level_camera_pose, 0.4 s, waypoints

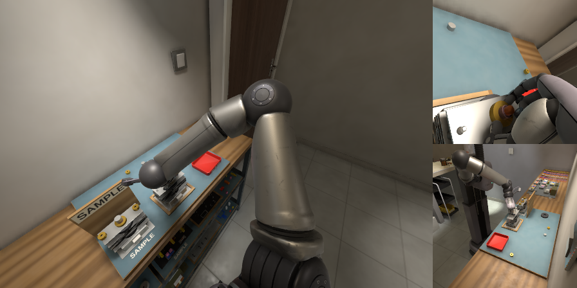R -172 480 330, -10 100 1, 6 0 100, 15, tips 14 20 91, 14 57 92, 5 37 55, -8 34 50. Base. Camera 584, 0 67 74, 100 0 0
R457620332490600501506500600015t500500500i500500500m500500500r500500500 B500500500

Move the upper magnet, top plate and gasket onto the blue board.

R457619332492600495452500588000t502517494i504481490m500500498r500501498 B499500500
